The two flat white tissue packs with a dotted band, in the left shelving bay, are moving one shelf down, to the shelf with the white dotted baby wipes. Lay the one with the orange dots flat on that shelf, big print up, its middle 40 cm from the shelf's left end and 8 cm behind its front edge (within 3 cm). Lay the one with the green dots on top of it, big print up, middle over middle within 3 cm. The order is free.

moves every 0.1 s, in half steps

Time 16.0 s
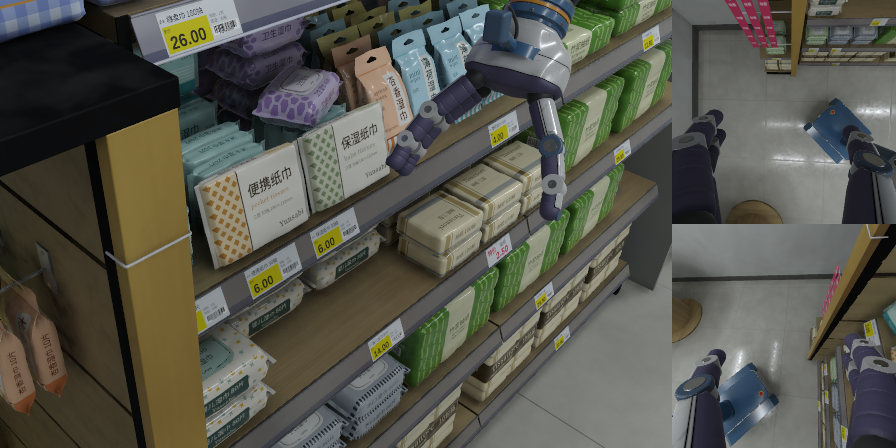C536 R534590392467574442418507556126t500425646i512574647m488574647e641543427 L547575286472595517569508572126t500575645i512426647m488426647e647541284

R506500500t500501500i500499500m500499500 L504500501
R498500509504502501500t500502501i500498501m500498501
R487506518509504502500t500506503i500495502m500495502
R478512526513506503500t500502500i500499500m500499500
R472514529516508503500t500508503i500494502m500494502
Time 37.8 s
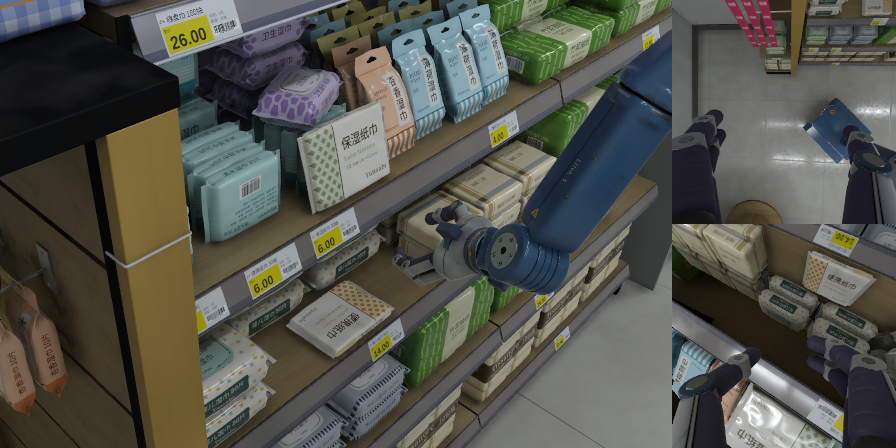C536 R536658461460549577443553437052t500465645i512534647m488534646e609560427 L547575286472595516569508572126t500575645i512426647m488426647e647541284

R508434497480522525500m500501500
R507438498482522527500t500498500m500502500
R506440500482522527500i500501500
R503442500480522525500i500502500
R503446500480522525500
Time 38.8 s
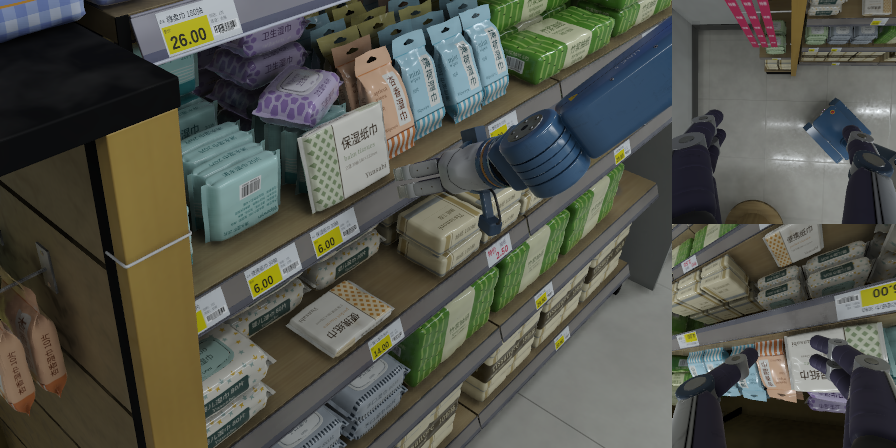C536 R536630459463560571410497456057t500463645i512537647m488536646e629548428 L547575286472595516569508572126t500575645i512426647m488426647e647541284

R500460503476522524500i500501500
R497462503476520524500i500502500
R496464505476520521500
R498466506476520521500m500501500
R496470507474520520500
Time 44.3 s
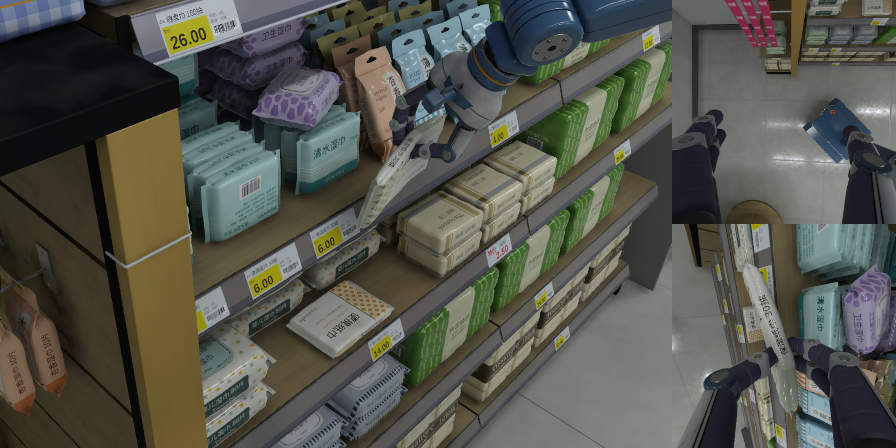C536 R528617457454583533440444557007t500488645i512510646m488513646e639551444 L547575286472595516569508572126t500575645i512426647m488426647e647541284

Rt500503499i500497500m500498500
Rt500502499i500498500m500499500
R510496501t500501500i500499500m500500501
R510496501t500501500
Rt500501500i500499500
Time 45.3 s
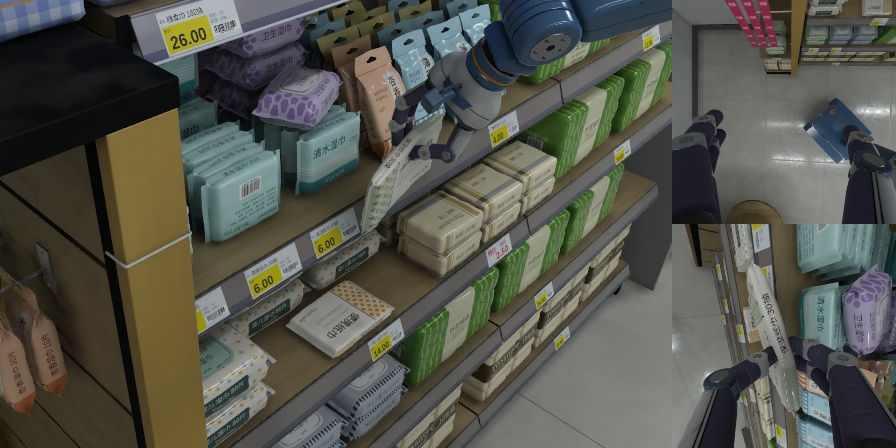C536 R528617457454583533439444557009t500486646i512510647m488514647e640550444 L547575286472595516569508572126t500575645i512426647m488426647e647541284

hold
hold
hold
hold
R518518495502496494500
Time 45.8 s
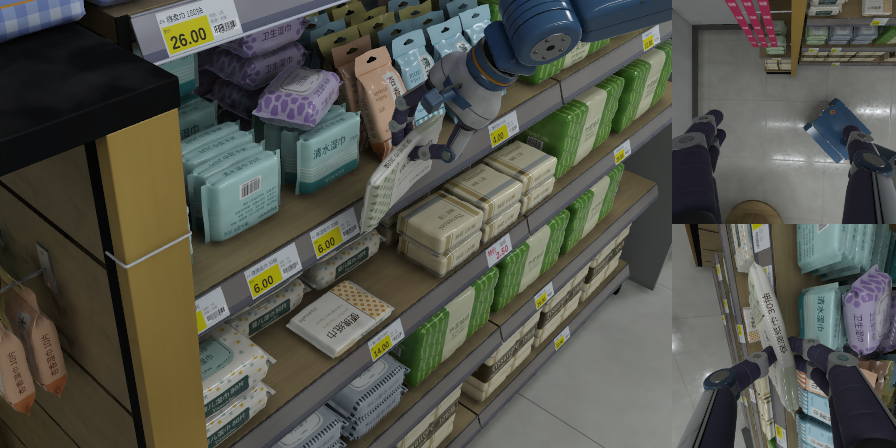C536 R528617457454583533439444557010t500485646i512510647m488514647e640550444 L547575286472595516569508572126t500575645i512426647m488426647e647541284

R529540488506492487500
R539562483509486478500
R546574481511484472500
R548580481514482469500
R549580484516480469500
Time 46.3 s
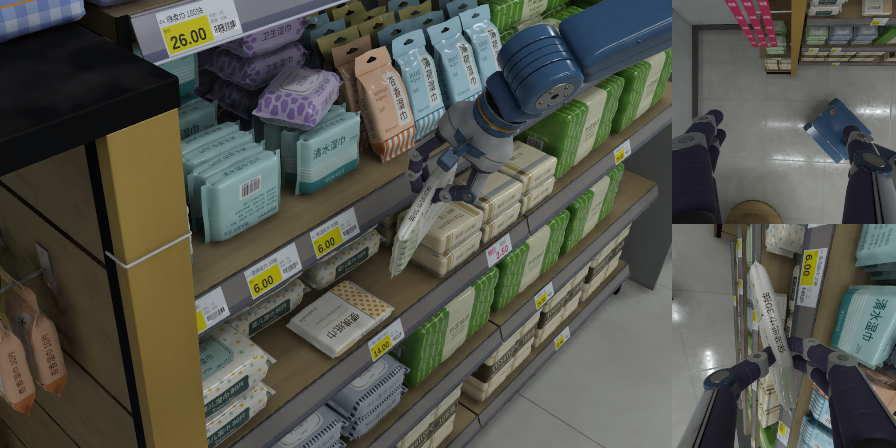C536 R537633453466587535423453544010t500485646i512510647m488514647e636551442 L547575286472595516569508572126t500575645i512426647m488426647e647541284

R546570490518480471500
R544564496519480472500
R538556499519482472500
R536552502519482472500
R530546505521480473500
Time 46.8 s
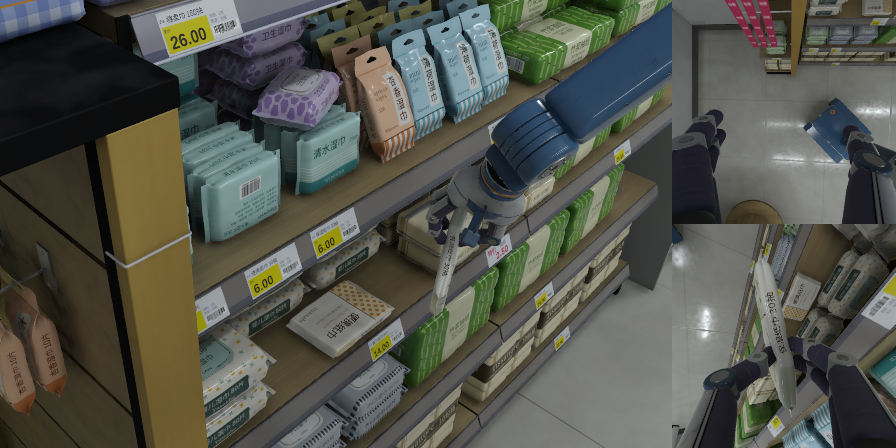C536 R546649451481587546408469522010t500485646i512510647m488514647e628552437 L547575286472595516569508572126t500575645i512426647m488426647e647541284

R526544507522478474500
R522538509521480476500
R520536510521480476500
R518534510521478476500
R515530510521478476500t500502499
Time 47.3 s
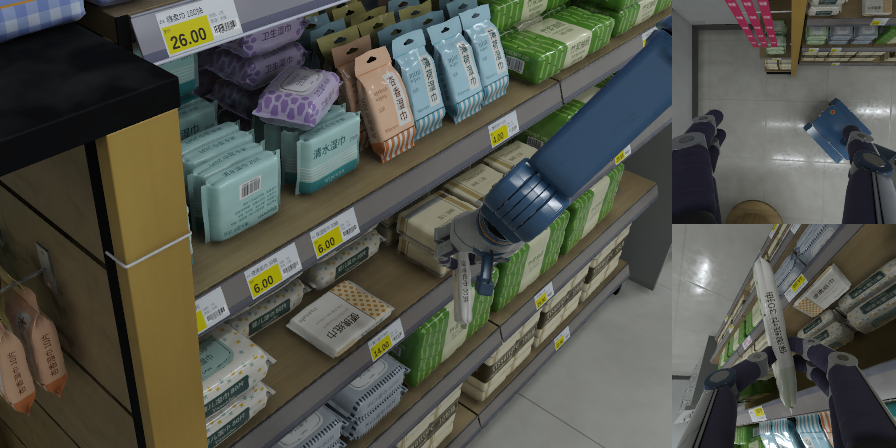C536 R550660453490580559401489498010t500485646i512510647m488514647e617555429 L547575286472595516569508572126t500575645i512426647m488426647e647541284

R511526512521476476500
R507526514520476477500
R504524514520476477500
R501522511520476477500
R498522511520474477500
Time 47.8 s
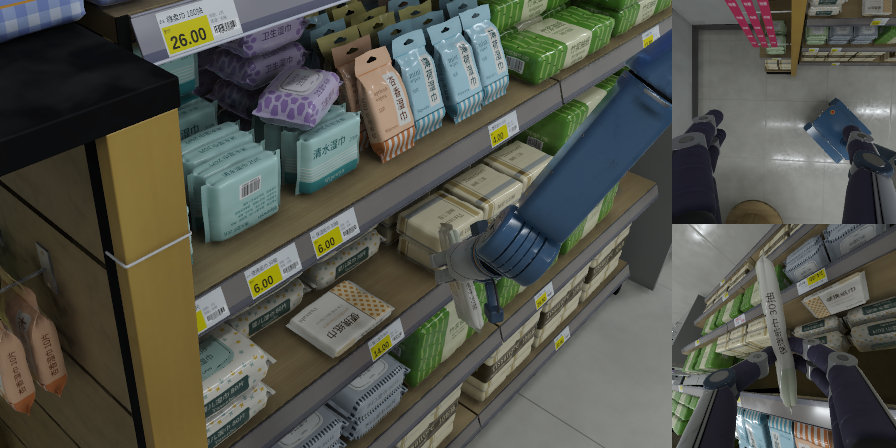C536 R551667456492570571403512477010t500486646i512510647m488514647e608560423 L547575286472595516569508572126t500575645i512426647m488426647e647541284

R495522512520474477500
R494520513520474477500
R492520512520474477500
R491520511518474479500
R488520511518474479500
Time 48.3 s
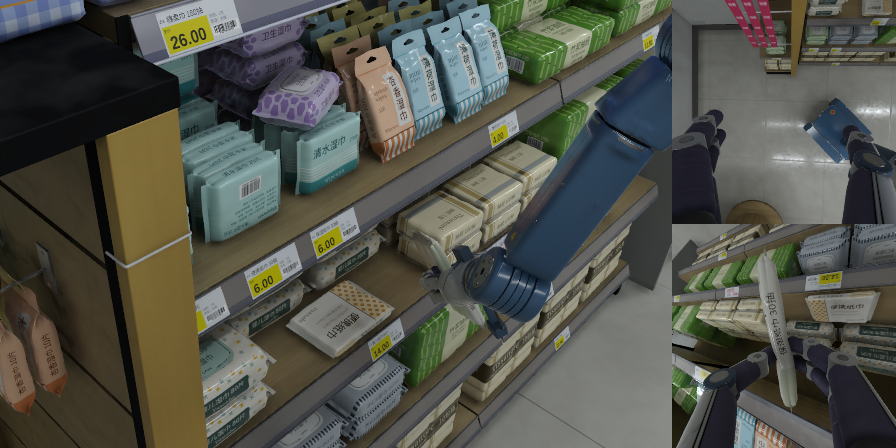C536 R547673459487559579416536459010t500485646i512510647m488514647e600567419 L547575286472595516569508572126t500575645i512426647m488426647e647541284

R485520511518474479500
R485518511518474479500
R485518511518472479500
R482520511520472477500
R482520511520474477500
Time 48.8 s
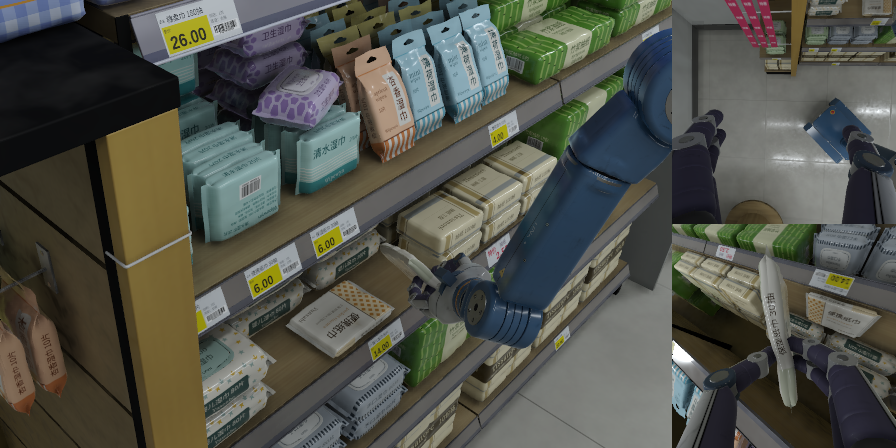C536 R542678461478549584437558449010t500485646i512510647m488514647e593575417 L547575286472595516569508572126t500575645i512426647m488426647e647541284

R484520510518474479500
R482520508518474479500
R481520510518474479500
R481520510521472479500
R481522510520472480500
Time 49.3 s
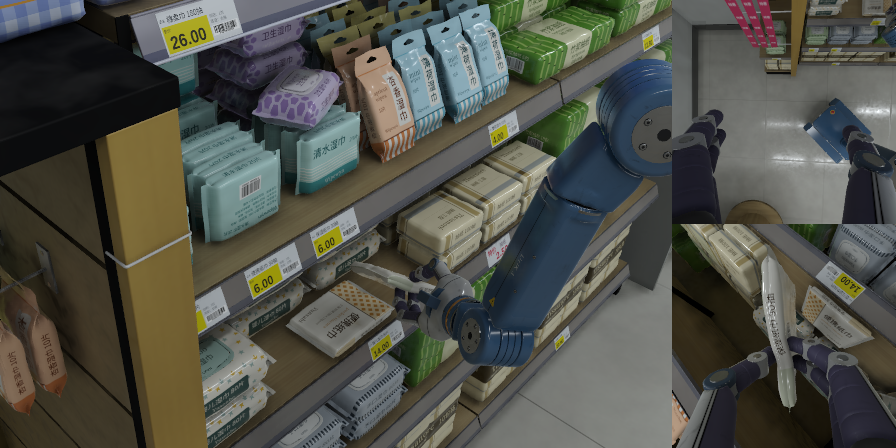C536 R535684463466540585462577449010t500485646i512510647m488514647e588584418 L547575286472595517569508572126t500575645i512426647m488426647e647541284

R482522508521474479500
R482522508521474479500
R482522508523474480500
R483522507521474482500
R483524507523474480500
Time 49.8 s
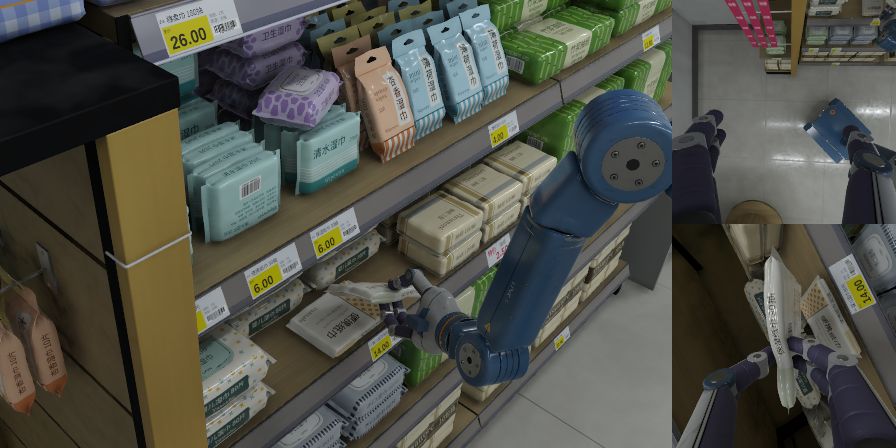C536 R529690465453531583489591459010t500485646i512510647m488514647e585593420 L547575286472595517569508572126t500575645i512426647m488426647e647541284

R485524508523474480500
R486524507524476481500
R488524505523476483500
R489522504522478484500
R490518505520480486500
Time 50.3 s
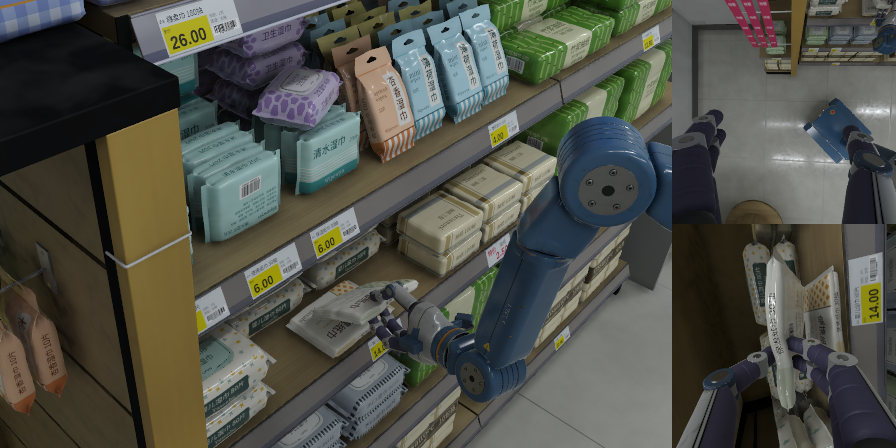C536 R524697466440524577512597479010t500485646i512510647m488514647e583603423 L547575286472595517569508572126t500575645i512426647m488426647e647541284

R497510503512488492500
hold
R504498501
R504496501500500500500
hold
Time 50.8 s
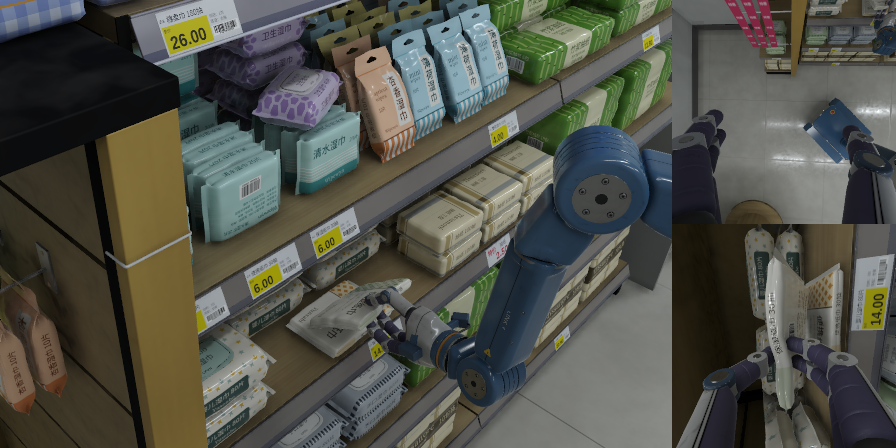C536 R523698466437522575516597485010t500485646i512510647m488514647e583606424 L547575286472595517569508572126t500575645i512426647m488426647e647541284

hold
hold
hold
R496516507
R491534513
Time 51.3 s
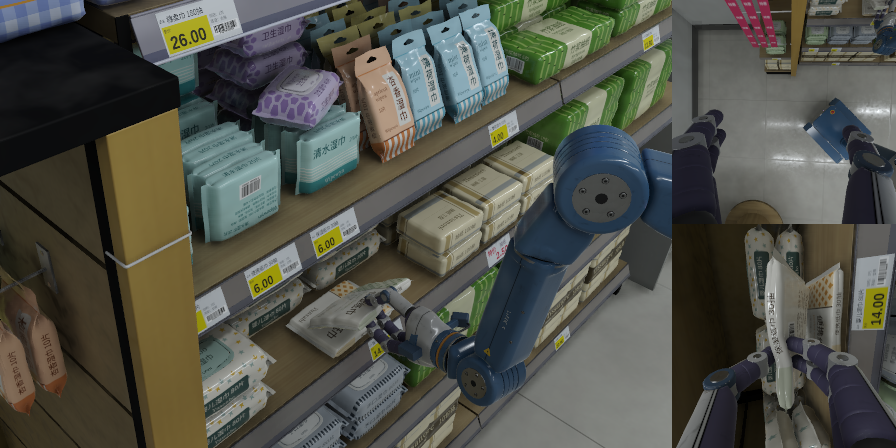C536 R522699466437522575516597484010t500485646i512510647m488514647e582607424 L547575286472595517569508572126t500575645i512426647m488426647e647541284

R492548512
R498548509
R502546504
R504540501
R506530500t500501500i500501500
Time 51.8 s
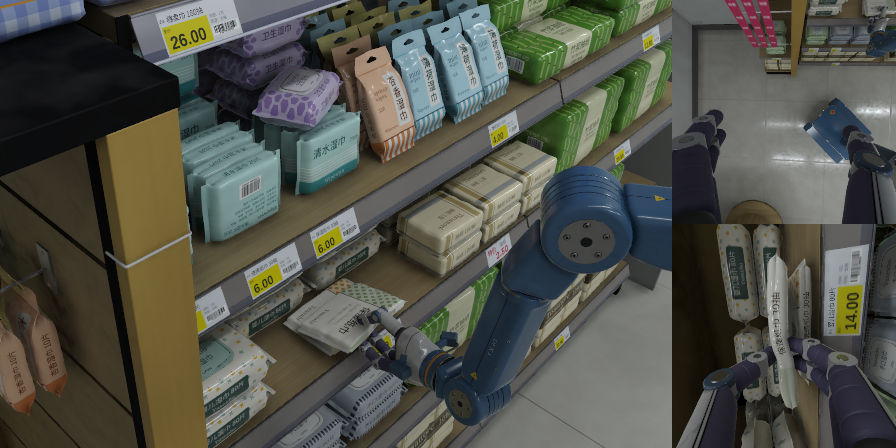C536 R521712468437522575516598485009t500486646i512510647m488514647e581619422 L547575286472595516569508572126t500575645i512426647m488426647e647541284

R506518502t500498500i500504500m500501500
Rt500496500i500507500m500502500
R506496502t500495500i500507500m500504500
R506492500t500495499i500507499m500505499
R506492500t500496500i500505500
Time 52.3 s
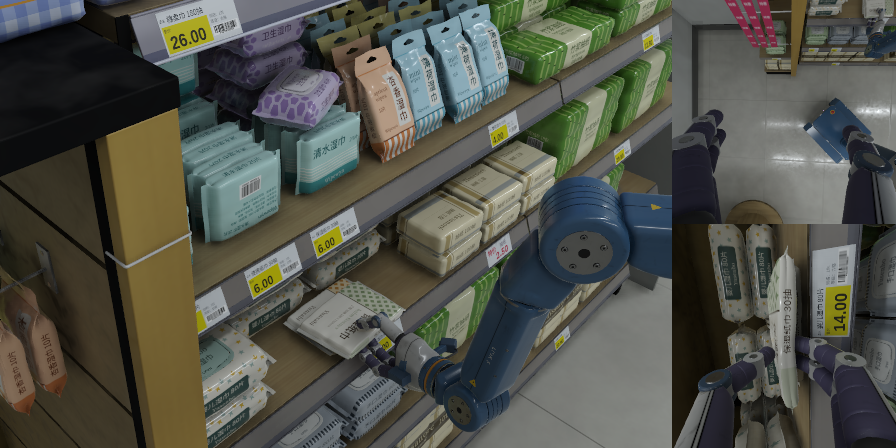C536 R521714468437522575516597484020t500481646i512517647m488518647e581621422 L547575286472595516569508572126t500575645i512426647m488426647e647541284

R506492500t500496500i500505500m500504500
R510492498500498500500t500495500i500505500m500504500
R524490491498496499500
R536490484498492499500t500496500i500504500m500504500
R542484486497488500500
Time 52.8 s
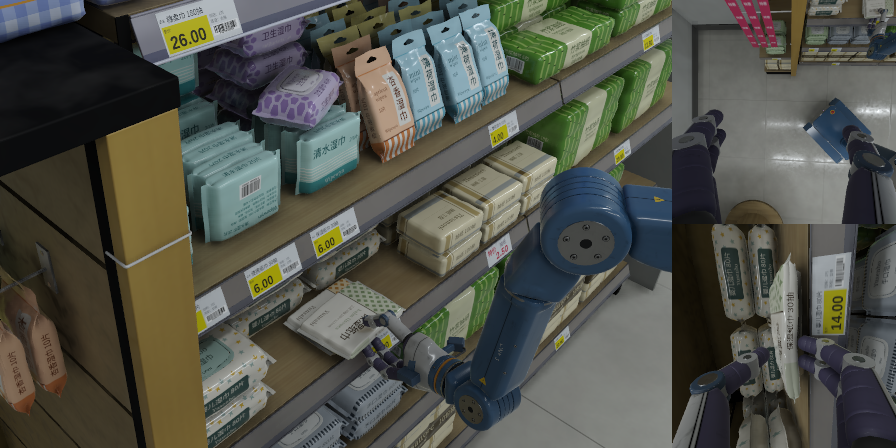C536 R524712466435523572517597484032t500475645i512524646m488523647e581618423 L547575286472595516569508572126t500575645i512426647m488426647e647541284

R539480495497486500500t500498500i500502500m500503500
R525476511494488500500
R509476526496490499500m500501500
R491484532497494500500
R479492533
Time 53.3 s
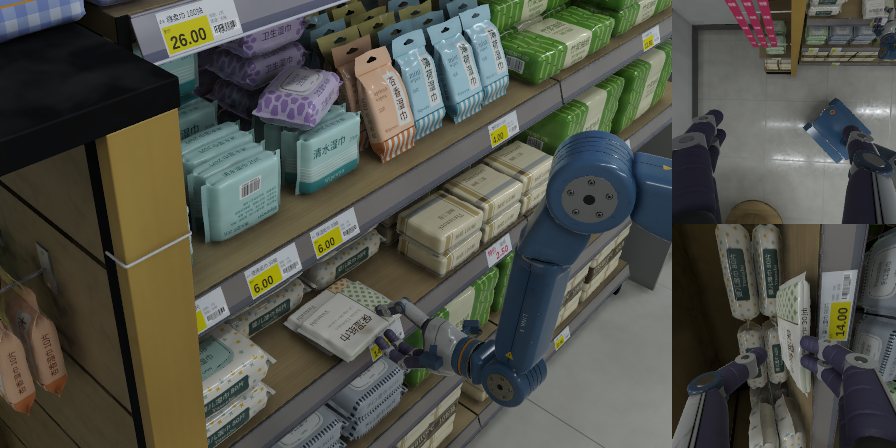C536 R528708468428526565519596482036t500473645i512526647m488526647e584612433 L547575286472595516569508572126t500575645i512426647m488426647e647541284

R474496530
R475496526
R485496517
hold
hold
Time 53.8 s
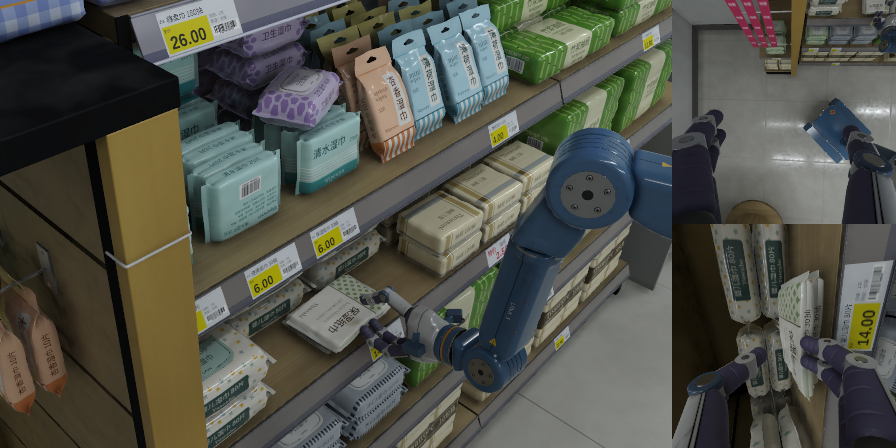C536 R522708473428526565519597482036t500473645i512526646m488526647e585612436 L547575286472595517569508572126t500575645i512426647m488426647e647541284

hold
hold
hold
R502500504
hold
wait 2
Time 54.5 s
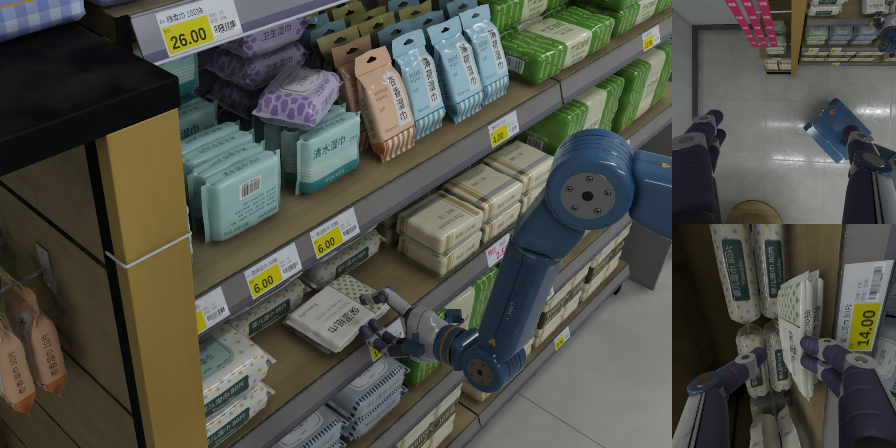C536 R522708473428526565519597482036t500473645i512526646m488526647e585613436 L547575286472595516569508572126t500575645i512426647m488426647e647541284

R516492490t500498500i500503500m500502499
R530486478t500496500i500505500m500505499
R538480472500500497500m500505500
R538474472497500495500t500495500i500505500m500505500
R534468477494500492500i500503500
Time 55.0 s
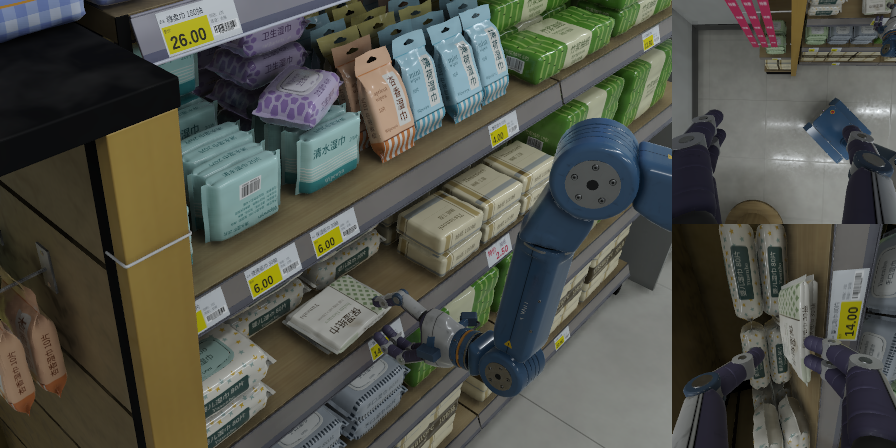C536 R528705468429528564521596481044t500469646i512530647m488531646e586607435 L547575286472595516569508572126t500575645i512426647m488426647e647541284

R529466483492500491500t500495500i500504500m500504500
R523466486491500489500
R521464489489500488500t500495500i500505500m500505500
R521462489488502487500t500497500
R522462490489502488500t500496500i500505500m500505500
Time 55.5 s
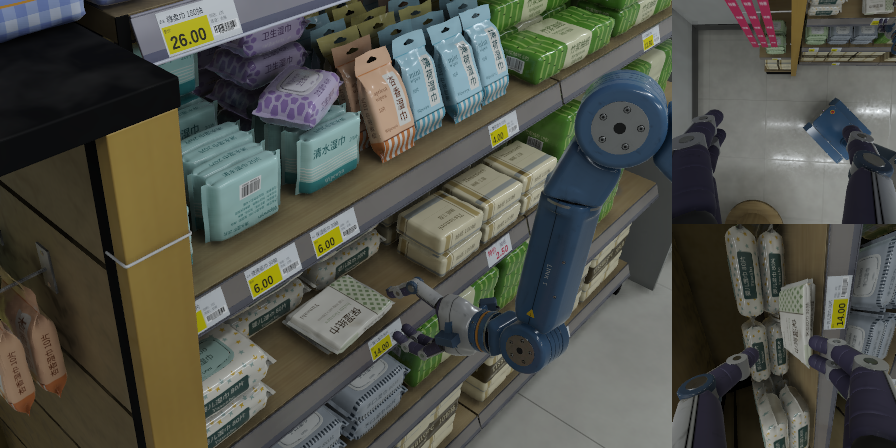C536 R533696463432541561530591472056t500463645i512536647m488536646e592593440 L547575286472595516569508572126t500575645i512426647m488426647e647541284

R521464489489500488500t500497500
R521468489491500489500
R515480495494500492500
hold
hold
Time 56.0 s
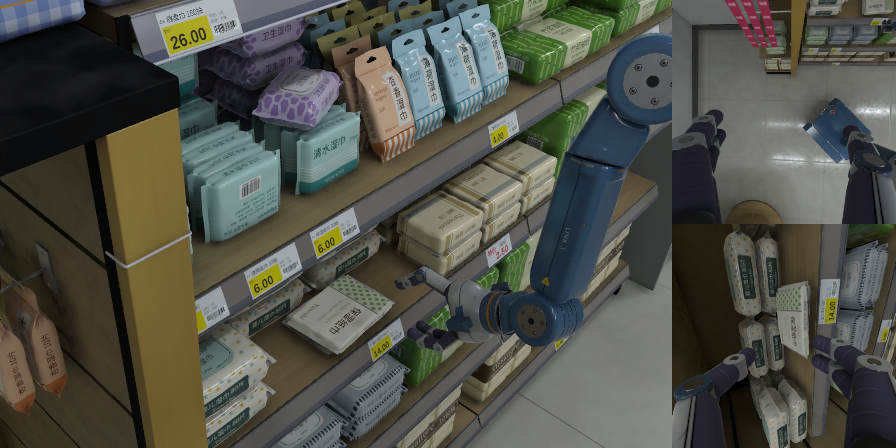C536 R537691460436550558537586466062t500460645i512539646m488539646e598584444 L547575286472595516569508572126t500575645i512426647m488426647e647541284

hold
hold
hold
R506496505
R505496507
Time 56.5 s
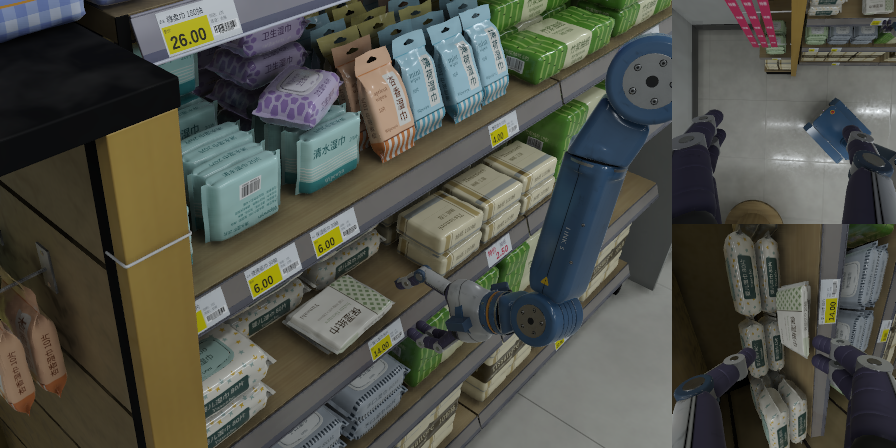C536 R537691460436550558537586466062t500460645i512539646m488539646e598584444 L547575286472595517569508572126t500575645i512426647m488426647e647541284

hold
hold
hold
hold
hold
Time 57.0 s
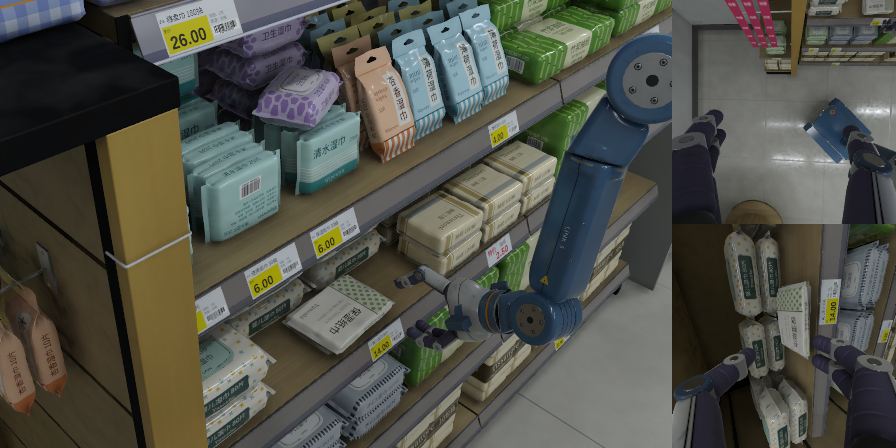C536 R536691460436550558537586466062t500460645i512539646m488539646e598584445 L547575286472595517569508572126t500575645i512426647m488426647e647541284

hold
hold
hold
hold
hold
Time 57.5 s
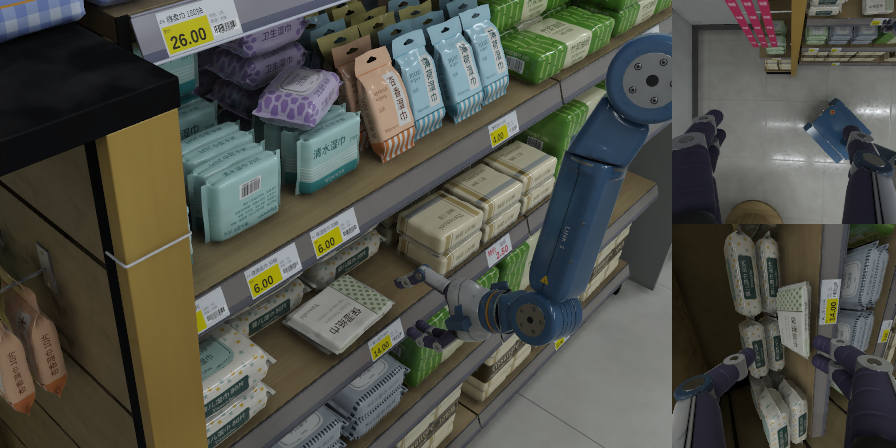C536 R536691460436550558537586466062t500460645i512539646m488539646e598584445 L547575286472595516569508572126t500575645i512426647m488426647e647541284

done
